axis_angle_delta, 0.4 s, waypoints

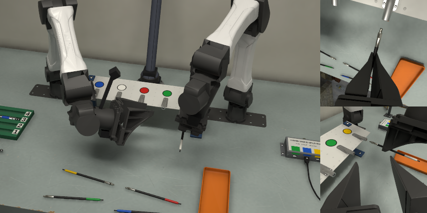R 295 42 963, -37 88 -30, 84 46 30, 60. L 289 149 918, -1 -27 -96, -2 96 -27, 5. Camera 1241 205 1685, -80 -11 -60, -16 99 4

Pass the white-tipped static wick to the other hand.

right position: 0.0 0.0 0.0; rotation: 0.41 -0.91 -0.02 0.1
left position: -0.4 0.1 0.1; rotation: -0.36 -0.93 0.00 0.2; gripper: 0.0
